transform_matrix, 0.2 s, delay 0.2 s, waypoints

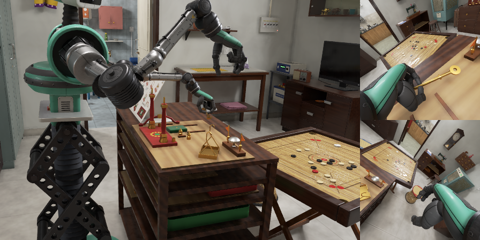R 469 -410 413, 8 -1 -100, 100 -1 8, 48, tips 15 15 124, 23 78 126, 6 79 125, -10 40 66, -22 39 60. L 683 164 93, -5 -27 -96, -96 27 -2, 0, tips 18 -36 107, 19 -53 108, 6 -45 63, -10 -43 56, -22 -42 51. Base. Camera -61 -1365 563, 35 89 -29, 94 -35 3
right matrix: 0.014 0.997 0.076 0.469 1.000 -0.013 -0.008 -0.410 -0.007 0.076 -0.997 0.413; gripper: 0.048; thumb: 0.015 0.015 0.124; index: 0.023 0.078 0.126; middle: 0.006 0.079 0.125; ring: -0.010 0.040 0.066; little: -0.022 0.039 0.060
left matrix: -0.270 -0.962 -0.051 0.683 -0.924 0.273 -0.266 0.164 0.270 -0.024 -0.963 0.093; gripper: 0.000; thumb: 0.018 -0.036 0.107; index: 0.019 -0.053 0.108; middle: 0.006 -0.045 0.063; ring: -0.010 -0.043 0.056; little: -0.022 -0.042 0.051
base: 0.000 0.000 0.000

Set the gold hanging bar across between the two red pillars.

right matrix: 0.015 0.998 0.068 0.469 1.000 -0.014 -0.021 -0.410 -0.020 0.069 -0.997 0.433; thumb: 0.015 0.016 0.125; index: 0.024 0.078 0.126; middle: 0.006 0.078 0.125; ring: -0.010 0.040 0.067; little: -0.021 0.039 0.060
left matrix: -0.269 -0.962 -0.051 0.683 -0.925 0.273 -0.265 0.164 0.268 -0.024 -0.963 0.112; thumb: 0.019 -0.041 0.104; index: 0.020 -0.048 0.105; ring: -0.011 -0.043 0.057; little: -0.021 -0.041 0.052
